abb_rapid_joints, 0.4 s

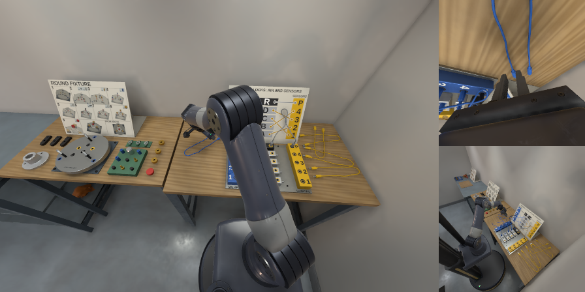R joints -35 48 72 -30 58 -87, 565 235 64, 31 -29 -90, 68 73 0, 20. Torso joints 502. Base. Camera 17 159 662, 63 4 -78, 6 -100 0
MoveAbsJ [-34.5,48.5,71.8,-29.8,57.6,-86.8], vmax, fine, tool0;
g_MoveTo 19.6;
Set_torso [502.5];
Set_base [0.0,0.0,0.0];

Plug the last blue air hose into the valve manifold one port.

MoveAbsJ [-34.9,47.1,71.5,-29.3,59.4,-87.4], vmax, fine, tool0;
